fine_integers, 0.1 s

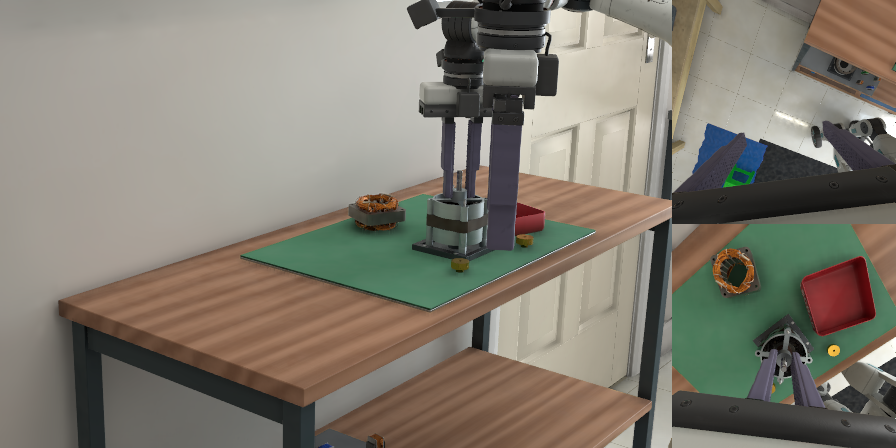R 460 -197 905, 0 0 -100, -97 -24 0, 24. L 408 447 1045, 0 0 -100, 0 -100 0, 128. Base. Camera 432 1514 1343, 12 -95 -28, -99 -13 2
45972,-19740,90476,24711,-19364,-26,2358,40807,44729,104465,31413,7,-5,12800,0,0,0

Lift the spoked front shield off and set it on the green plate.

45969,-19737,90673,24722,-19361,-24,0,40809,44727,104466,31414,6,-6,12800,-4,3,2
